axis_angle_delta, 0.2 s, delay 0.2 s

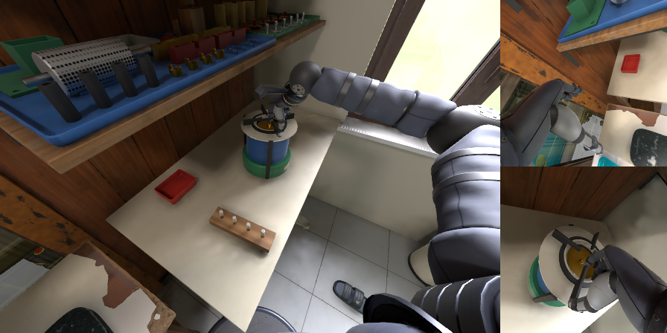R 636 -231 234, 0 0 -100, 100 2 0, 45, tips 16 5 125, 16 86 126, 6 44 68, -10 39 60, -21 40 55. L 300 399 432, 0 0 -100, -100 0 0, 96, tips 15 12 123, 21 -106 124, 4 -106 125, -13 -107 122, -28 -104 102. Base. Head -13 46. Camera 129 -19 590, 68 -16 -72, -23 -97 0

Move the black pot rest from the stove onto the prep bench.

right position: -1.9 0.9 2.6; rotation: 0.08 -0.04 1.00 4.8; gripper: 3.0; thumb: 0.1 2.1 -0.2; index: 0.1 -2.0 -0.2; middle: 0.0 0.0 -0.3; ring: 0.0 0.1 -0.2; little: 0.0 0.1 -0.2
left position: 0.0 0.0 0.0
base: 0.0 0.0 0.0
head: 0.1 0.0
